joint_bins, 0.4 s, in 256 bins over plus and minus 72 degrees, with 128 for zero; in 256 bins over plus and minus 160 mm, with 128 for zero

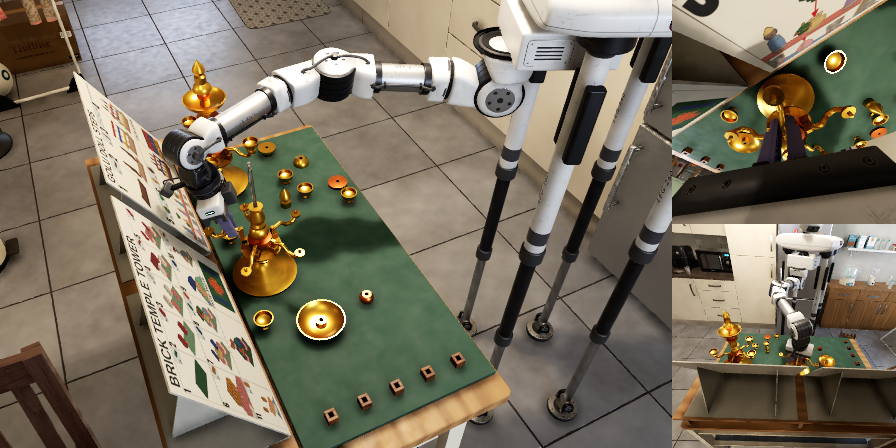R joints 3 98 -100 51 -68 98 40, 813 251 167, -25 -3 -97, 13 -99 0, 9. Torso joints 671. Base. Camera 577 1128 1058, 1 -71 -71, -100 -1 -1

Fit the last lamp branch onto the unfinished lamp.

129 128 128 130 128 127 129 0 128 128 128 128
